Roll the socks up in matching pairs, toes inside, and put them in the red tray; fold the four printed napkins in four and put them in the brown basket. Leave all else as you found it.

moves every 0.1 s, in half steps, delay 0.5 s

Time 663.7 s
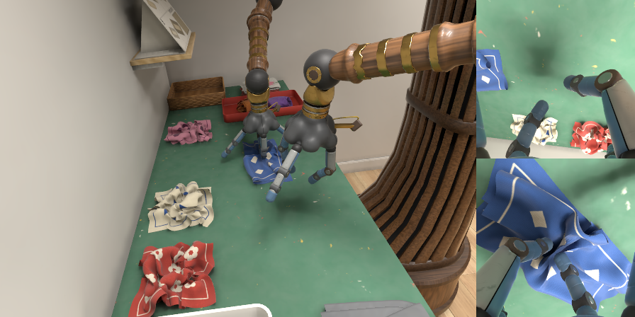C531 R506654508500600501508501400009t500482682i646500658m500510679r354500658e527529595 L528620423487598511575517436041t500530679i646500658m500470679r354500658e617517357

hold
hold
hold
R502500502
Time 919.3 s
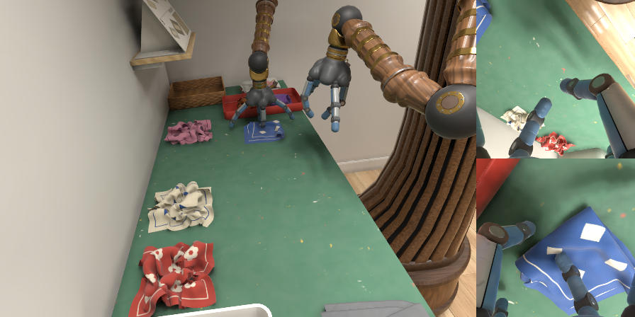C531 R510654574499599510508510401047t500446685i636500663m500512679r363500663e541519643 L553610490474597498596526508026t500523679i646500657m500477679r354500657e601572397

Rt500506497
R502498500
hold
hold
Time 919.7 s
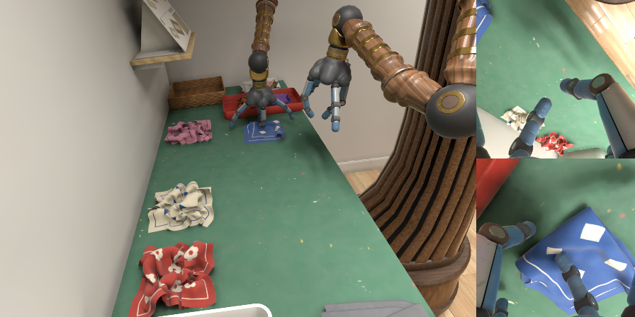C531 R510654574499600510508510401038t500455683i636500663m500512679r363500663e541519643 L553610490474597498596526508026t500523679i646500657m500477679r354500657e601572397

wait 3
R502500502494500500500
R502500502486500499500
R502500502482500499500e520500529
R502500504484500499500
hold
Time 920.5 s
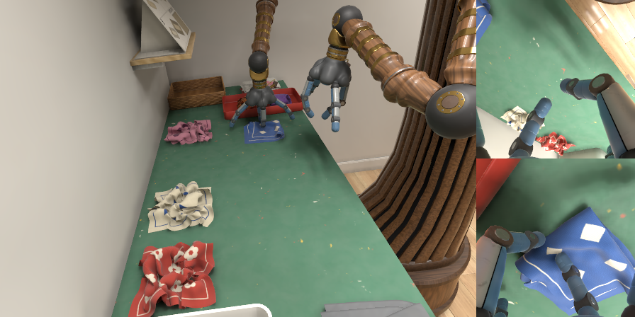C531 R510654574499600510508510401028t500465679i636500663m500512679r363500663e541519643 L553610490474597498596526508026t500523679i646500657m500477679r354500657e601572397

hold
R500498498498500500500
hold
hold
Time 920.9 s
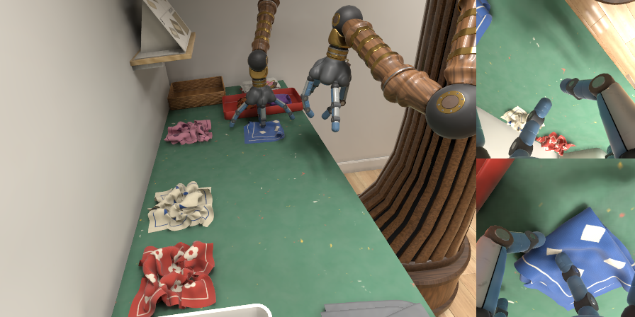C531 R510655575500600499508499400028t500465679i636500663m500512679r363500663e545519649 L553610490474597498596526508026t500523679i646500657m500477679r354500657e601572397

Rt500511501
Rt500509502
Rt500509502
Rt500510501
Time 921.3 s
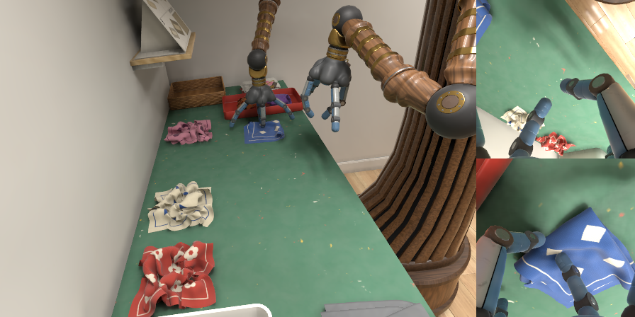C531 R510655575500600497508497400028t500465679i636500663m500512679r363500663e546519650 L553610490474597498596526508026t500523679i646500657m500477679r354500657e601572397

Rt500511500
Rt500511499
Rt500512498
Rt500513497
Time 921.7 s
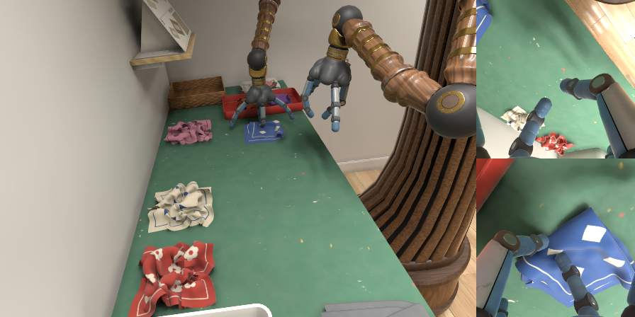C531 R510654575500600498508498400020t500473681i636500663m500512679r363500663e546519650 L553610490474597498596526508026t500523679i646500657m500477679r354500657e601572397

Rt500516494
Rt500515492
Rt500504496
Rt500498499
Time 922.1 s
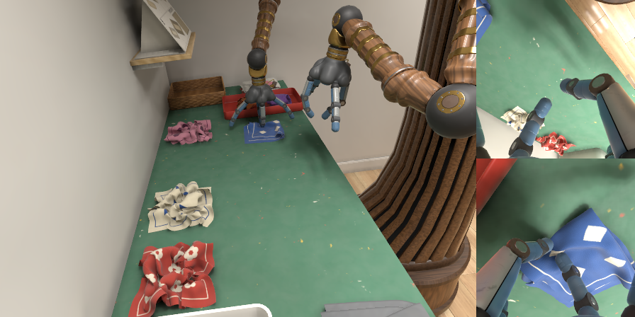C531 R509654575500600498508498400009t500484682i636500663m500512679r363500663e546518649 L553610490474597498596526508026t500523679i646500657m500477679r354500657e601572397

Rt500496501
Rt500497501
Rt500498501
hold
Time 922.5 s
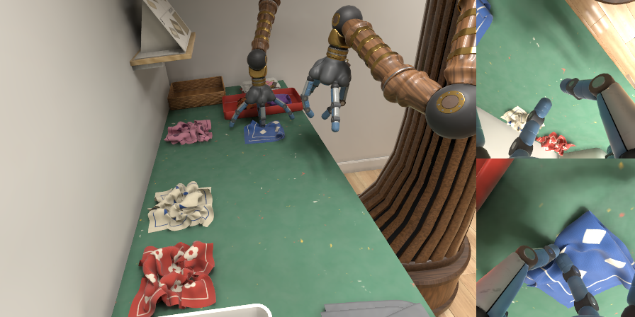C531 R510654575500600497508497400000t500495678i636500663m500514679r363500663e546519650 L553610490474597498596526508026t500523679i646500657m500477679r354500657e601572397

hold
Rt500506496m500492497
Rt500508494m500484490
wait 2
Rm500486491
hold
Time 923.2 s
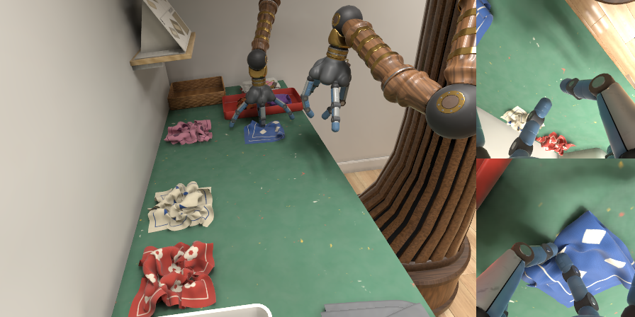C531 R510655575500600497508497400002t500491679i636500663m500513679r363500663e546519650 L553610490474597498596526508026t500523679i646500657m500477679r354500657e601572397

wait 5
R502486496
R504474494
R504470494
R504472494
R502470494
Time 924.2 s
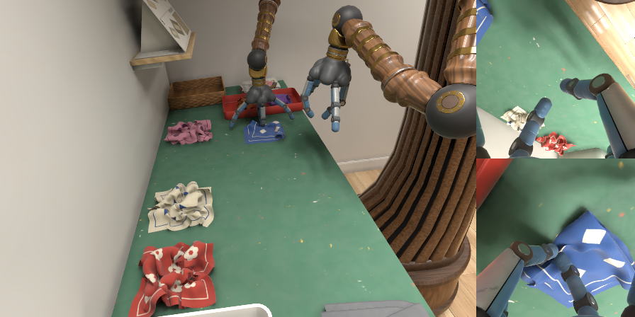C531 R510655575500600497508497400000t500492677i636500663m500510677r363500663e546519650 L553610490474597498596526508026t500523679i646500657m500477679r354500657e601572397

R502470494
R502472494m500486491
R502474494
R502482498
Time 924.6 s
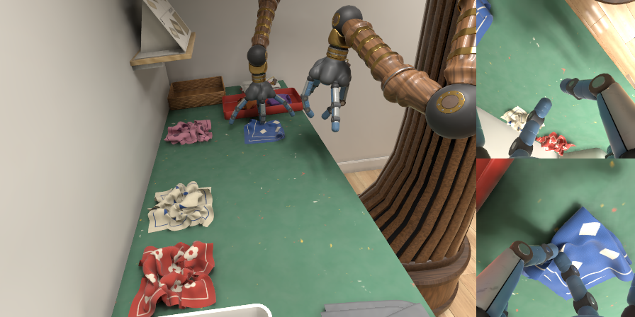C531 R510649573500600497508497400000t500492677i636500663m500510677r363500663e546516651 L553610490474597498596526508026t500523679i646500657m500477679r354500657e601572397

hold
hold
hold
hold
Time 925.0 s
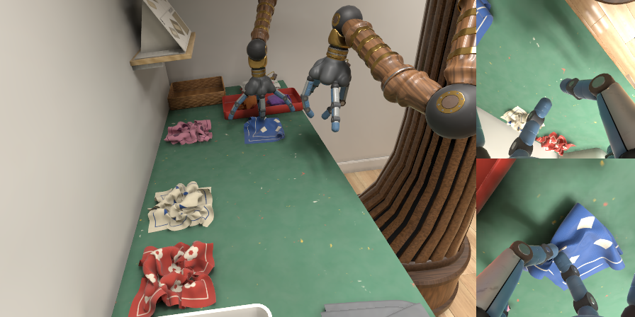C531 R510643572500600497508497400000t500492677i636500663m500509677r363500663e545512651 L553610490474597498596526508026t500523679i646500657m500477679r354500657e601572397

hold
hold
hold
hold
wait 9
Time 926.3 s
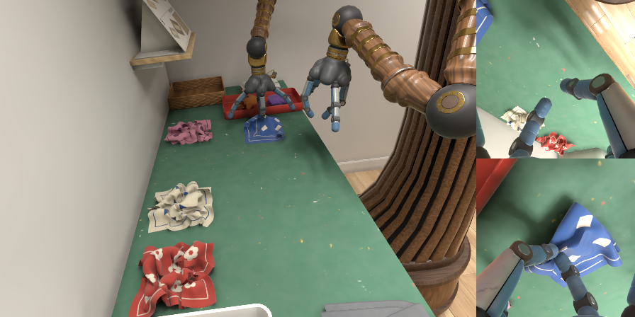C531 R510642572500600497508497400000t500492677i636500663m501509677r363500663e545512652 L553610490474597498596526508026t500523679i646500657m500477679r354500657e601572397

hold
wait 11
R502508500
R500520500m500486491
R498524502
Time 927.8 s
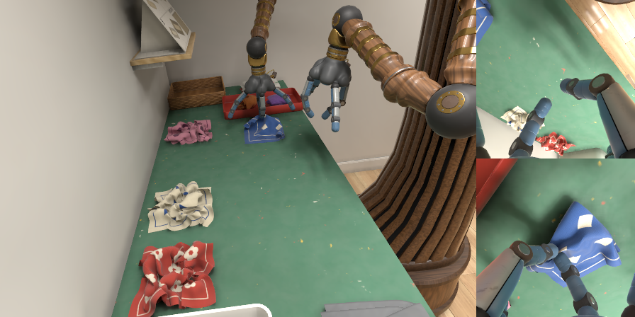C531 R510642572500600497508497400000t500492677i636500663m500509677r363500663e545512652 L553610490474597498596526508026t500523679i646500657m500477679r354500657e601572397

R498524502e495514488
R500524502
R500524500
R500524500
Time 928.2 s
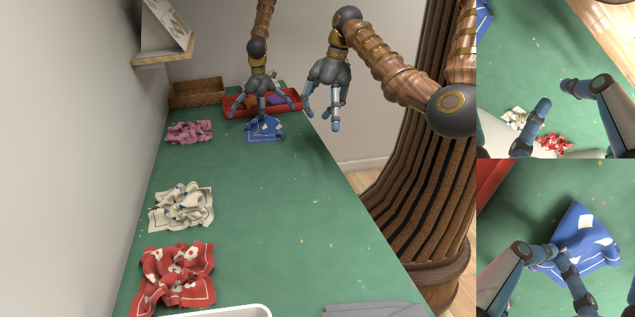C531 R510644572501600497508497400000t500491677i636500663m500509676r363500663e545513651 L553610490474597498596526508026t500523679i646500657m500477679r354500657e601572397

R500522502
R502512502
hold
hold
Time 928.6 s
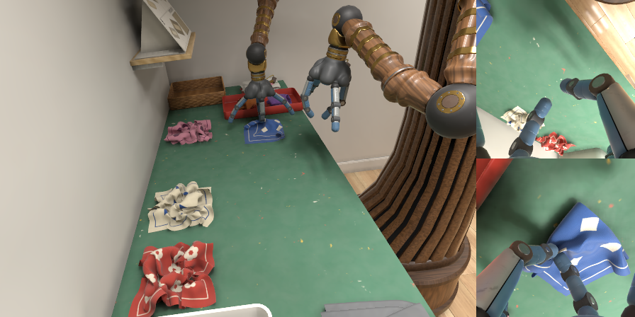C531 R509650573501600497508497400000t500491677i636500663m500509676r363500663e545517650 L553610490474597498596526508026t500523679i646500657m500477679r354500657e601572397

R502500500
hold
hold
Rt500496501i507500496m500505502r493500496
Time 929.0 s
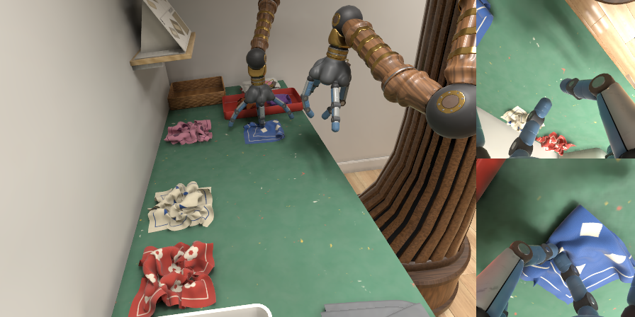C531 R509653573500600497508497400000t500491677i636500663m500509676r363500663e545519649 L553610490474597498596526508026t500523679i646500657m500477679r354500657e601572397

Rt500487502i506500497m500513503r494500497
Rt500479501m500521503
Rt500473501i501500500m500522502r497500498
Rt500471499i502500499m500518501
Ri503500498m500512500
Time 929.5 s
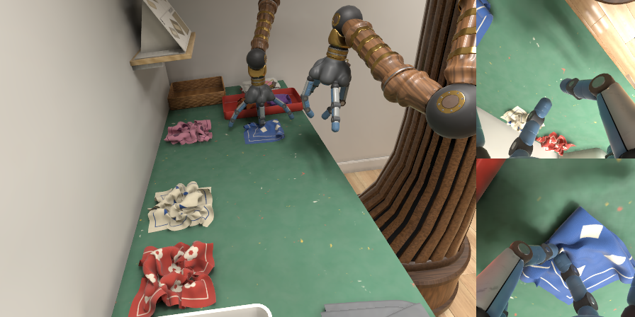C531 R509653573500600497508497400000t500491677i638500662m500509676r361500662e545519649 L553610490474597498596526508026t500523679i646500657m500477679r354500657e601572397

Rt500497500
Rt500507501
Rm500501500
hold
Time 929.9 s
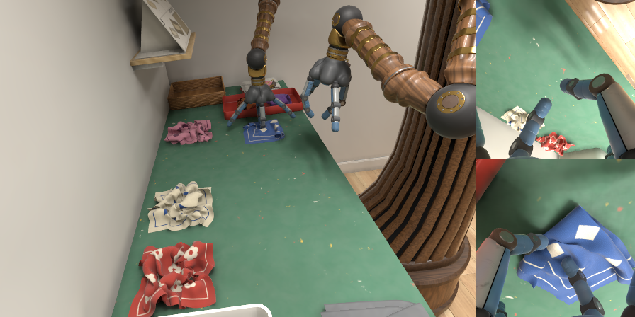C531 R509653573500600497508497400050t500462678i644500659m500532679r355500658e545519649 L553610490474597498596526508026t500523679i646500657m500477679r354500657e601572397

Rt500503499i499500501m500492498r501500501
Rt500510496i494500505m500481493r506500505
Rt500514494i493500506m500476490r508500506
Rt500498502i502500499m500507502r498500498
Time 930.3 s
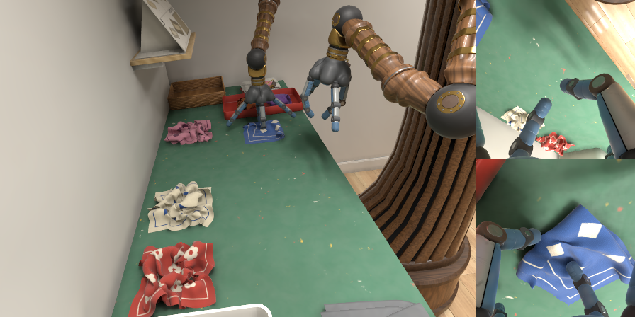C531 R509653573500600497508497400058t500460678i646500657m500538679r354500658e545519649 L553610490474597498596526508026t500523679i646500657m500477679r354500657e601572397

Rt500492504m500516506
hold
R502496500
hold
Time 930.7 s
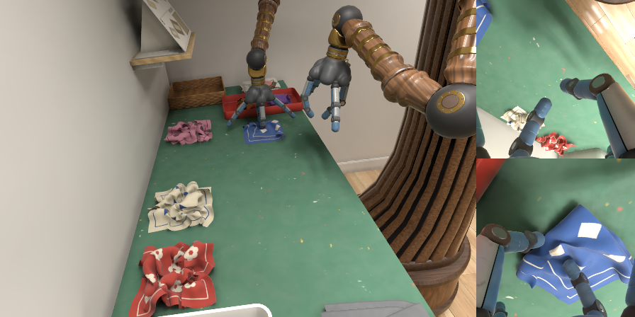C531 R509653573500600497508497400032t500470675i642500661m500522673r359500662e545519649 L553610490474597498596526508026t500523679i646500657m500477679r354500657e601572397

hold
R502490500
R504480500
R506474500
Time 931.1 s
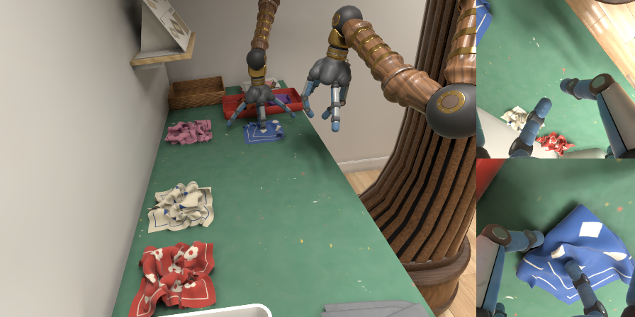C531 R509653573500600497508497400055t500463679i646500658m500537679r354500658e545519649 L553610490474597498596526508026t500523679i646500657m500477679r354500657e601572397

R506472500
R504472500
R504474500e494478500
R504482500e492484495
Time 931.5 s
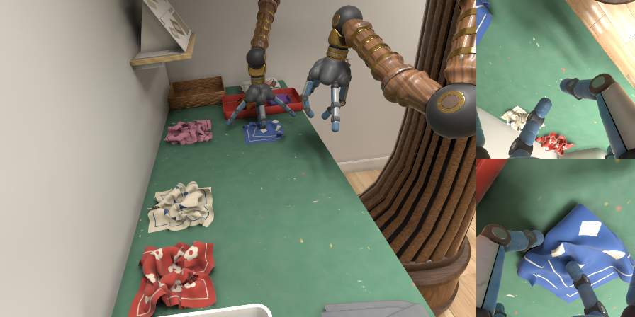C531 R509651573500600497508497400056t500462679i646500657m500537679r354500657e545518650 L553610490474597498596526508026t500523679i646500657m500477679r354500657e601572397

R502492498e496496496
Re498504496
hold
R502498500502500500500t500498500m500502500
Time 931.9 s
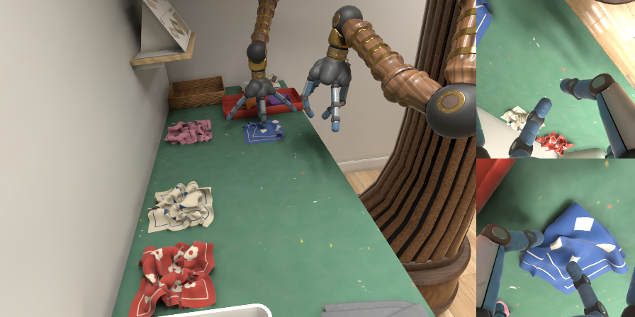C531 R510646573500600497508497400056t500462679i646500657m500537679r354500657e545513651 L553610490474597498596526508026t500523679i646500657m500477679r354500657e601572397

R493500490512500501500t500496500m500504500
R483504477526500502500t500497500
R478506467534500502500
R476504465534500504500
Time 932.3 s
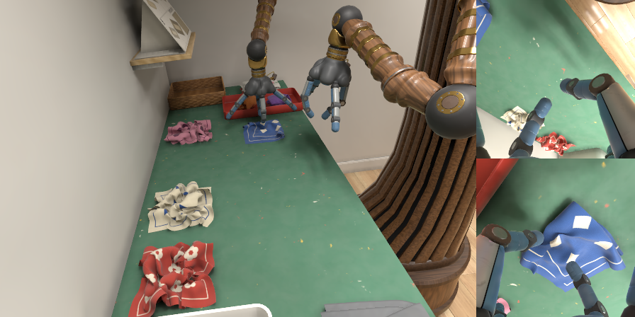C531 R510645573500600497508497400056t500462679i646500657m500537679r354500657e545513651 L553610490474597498596526508026t500523679i646500657m500477679r354500657e601573397

R478504467534498504500
R480504469534498504500
R487510479524500505500
R496516492
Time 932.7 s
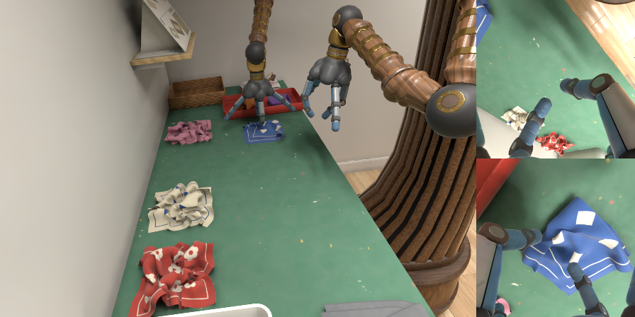C531 R506646570500599513508513401062t500459679i646500657m500541679r354500657e537513638 L553610490474597498596526508026t500523679i646500657m500477679r354500657e601573397

R502520502e497512480
R502520502e499512486
R498512492500500500500
R495504480
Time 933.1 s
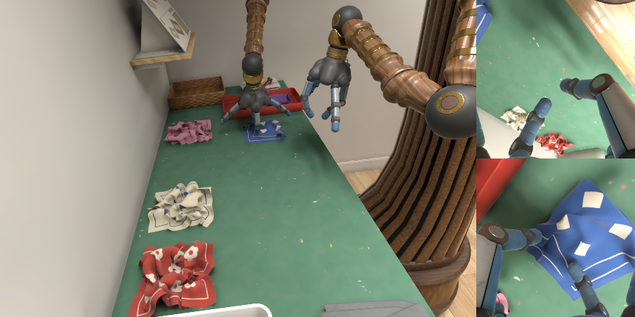C531 R502647564498594535508535407063t500459679i646500657m500541679r354500657e528516618 L553610490474597498596526508026t500523679i646500657m500477679r354500657e601573397

R492500474
R492498474
R492498474
R493498476m499502501
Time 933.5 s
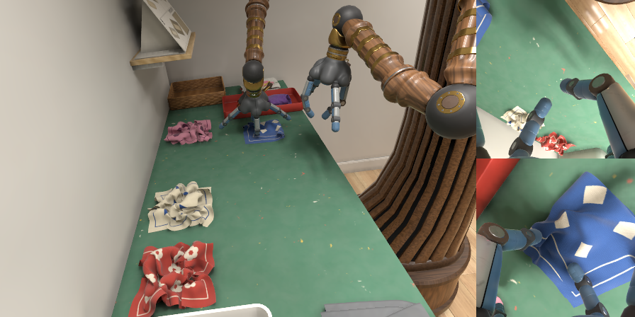C531 R501651564497593536507536407062t500459679i646500657m500541679r354500657e528518615 L553610490474597498596526508026t500523679i646500657m500477679r354500657e601572397

R497488486
R502476498
R504468506e494478504
R506468508
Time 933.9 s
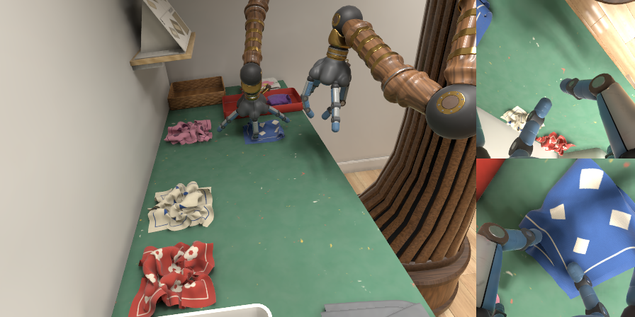C531 R499651558498593536508536407062t500459679i646500657m500540678r354500657e527520610 L553610490474597498596526508026t500523679i646500657m500477679r354500657e601572397

R513480523490500499500
R525494547476500497500
R534502560468500496500
R538504564464500496500e556496627
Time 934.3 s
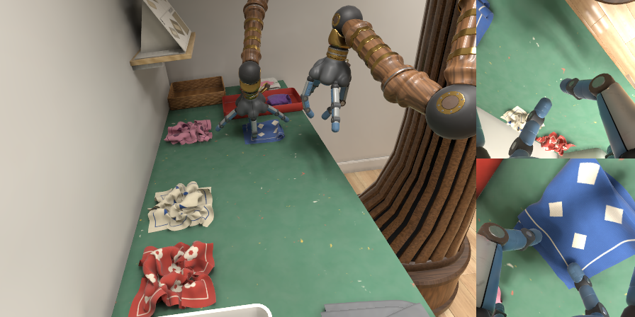C531 R499647557497593536507536407063t500459679i646500657m500542679r354500657e526517610 L553610490474597498596526508026t500523679i646500657m500477679r354500657e601572397

R536504562464500498500
R536502558466500498500
R524502539478500497500
hold
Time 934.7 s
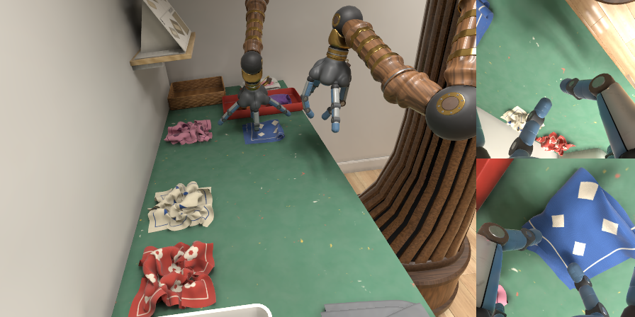C531 R503645564498598522508522403063t500459679i646500657m500542679r354500657e532514628 L553610490474597498596526508026t500523679i646500657m500477679r354500657e601573397

hold
hold
R502510498
R500522500
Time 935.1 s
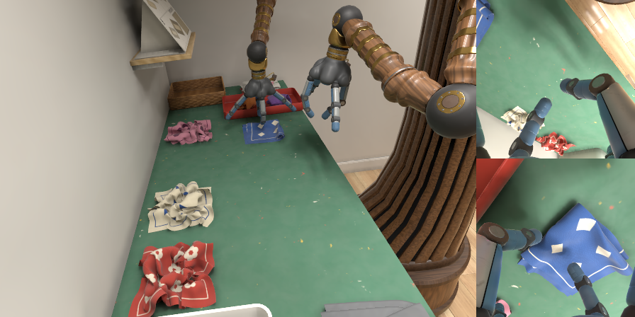C531 R510646575499600499509499400063t500459679i646500657m500542679r354500657e546513651 L553610491474597498596526508026t500523679i646500657m500477679r354500657e601572397

R500528498
R500526498
R500520498
R500512498
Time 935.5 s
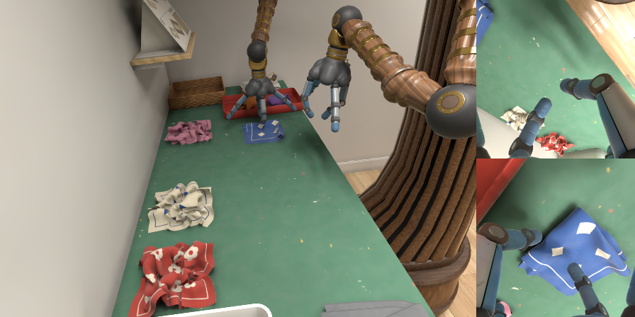C531 R510647575500600499508499400063t500459679i646500657m500542679r354500657e546514651 L553610490474597498596526508026t500523679i646500657m500477679r354500657e601572397

R502510498
R504508500
hold
R502500502m501500500
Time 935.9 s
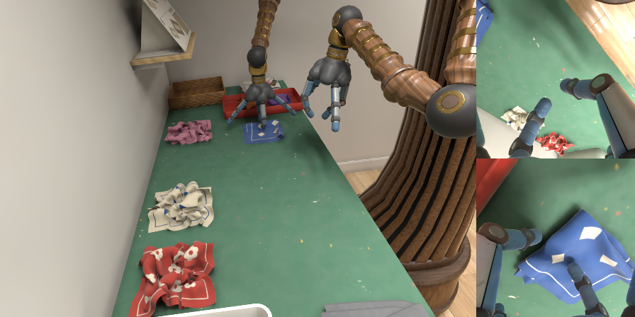C531 R509653575500600499508499400063t500459679i646500657m500542679r354500657e546519650 L553610490474597498596526508026t500523679i646500657m500477679r354500657e601572397

hold
hold
R502500498t500503500m501497500
R502500494t500508500m501491500
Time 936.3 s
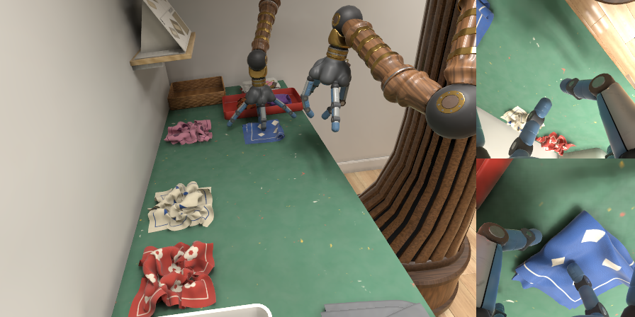C531 R510655575500600499508499400063t500459679i646500657m499541679r354500657e546520649 L553610490474597498596526508026t500523679i646500657m500477679r354500657e601572397

R504500492t500503500m501498500e491500489
R504500494t500508497i497500503m501488496r503500503e491500489
R502500494t500502500i500499500m500497500r500499500e493502490
R502500492t500503501m500497501e495506490
R502498492t500502502i501500499m500499502r499500499e496502492
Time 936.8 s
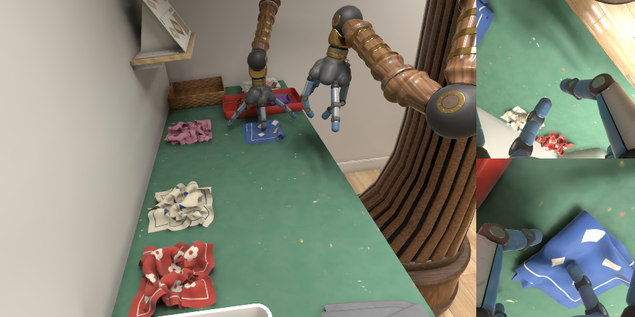C531 R509655574500600498508498400057t500462679i646500657m500539679r354500657e546520649 L553610490474597498596526508026t500523679i646500657m500477679r354500657e601572397

R504498494t500501500m500499500
R504500496t500514493i496501504m500481491r504500504
Rt500524487i492500506m500467481r508500506
Rt500523488i492500506m500468481r508500506
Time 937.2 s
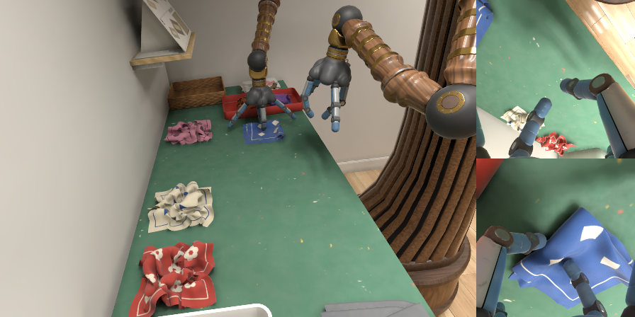C531 R510655573500600499508499400045t500467678i645499658m500532678r355500658e545520648 L553610490474597498596526508026t500523679i646500657m500477679r354500657e601572397

Rt500511494i492500506m500484491r508500506
Rt500501501i492500506m500499501r508500506
Rt500497503i492500505m500504504r508500505
Rt500496504i492500505m500506506r508500505
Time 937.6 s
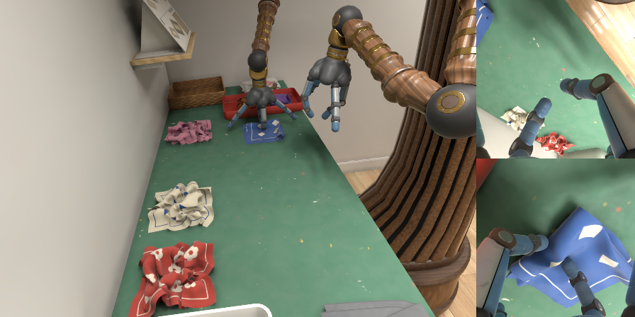C531 R510655572500600499508499400015t500481673i642500661m500515671r358500661e544520647 L553610490474597498596526508026t500523679i646500657m500477679r354500657e601572397

Rt500498504i492500505m500505506r508500505
Rt500500503i492500505m500504505r508500505
Rt500501503i492500504m500501504r508500504
Rt500502502i498500501r502500501
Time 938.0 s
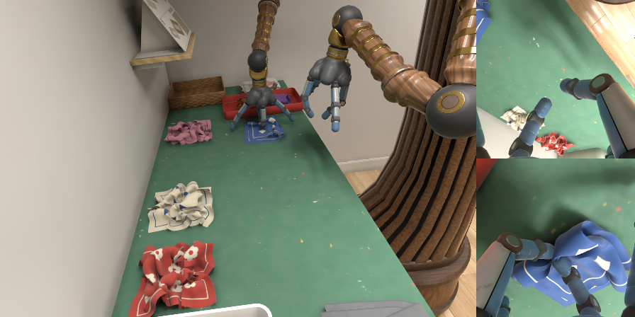C531 R510655572500600499508499400002t500486672i632500668m500507668r368500668e544520647 L553610490474597498596526508026t500523679i646500657m500477679r354500657e601572397

Rt500501501i505500497m500500502r495500497
Ri510500495m500501501r490500495
Ri511500494m500501501r489500494
Rt500500501i509500494m500498500r491500494
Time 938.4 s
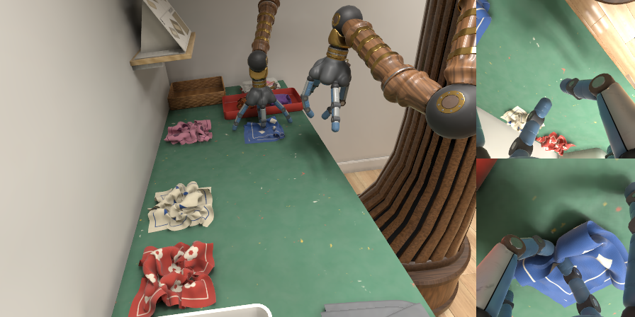C531 R510655572500600499508499400010t500484676i622500674m500514675r378500674e544520647 L553610490474597498596526508026t500523679i646500657m500477679r354500657e601572397

Rt500512497m500485491
hold
Rm500485491
Rm500486491
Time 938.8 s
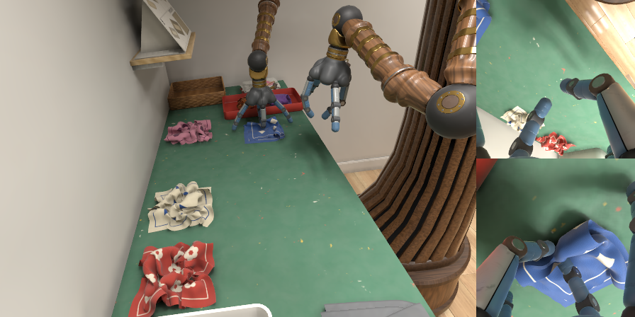C531 R510655572500600499508499400010t500485678i630500670m500514677r370500670e544520647 L553610490474597498596526508026t500523679i646500657m500477679r354500657e601572397

hold
hold
hold
hold
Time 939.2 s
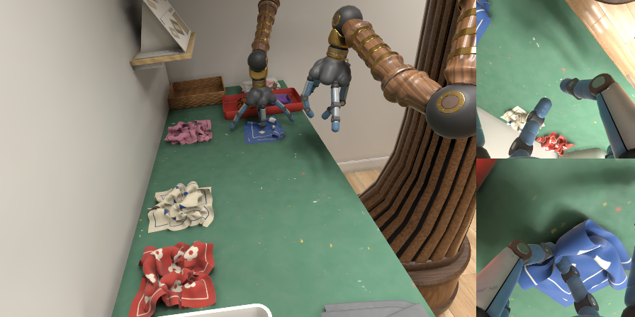C531 R510655572500600499508499400000t500489678i635500666m500510675r365500666e544520647 L553610490474597498596526508026t500523679i646500657m500477679r354500657e601572397

hold
R502484496
R502466492
R501458490m500486491
R503458490
R503458492
R502460492e492474498
R503460490e492476497
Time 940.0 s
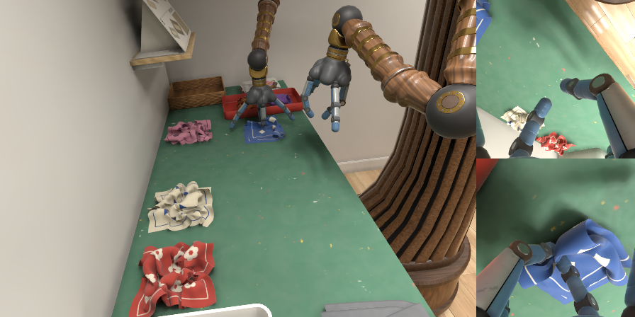C531 R510651571500600499508499400000t500489679i635500666m500509675r365500666e544518648 L553610490474597498596526508026t500523679i646500657m500477679r354500657e601572397

R502462492e494476498
R502476496
R502492498
hold
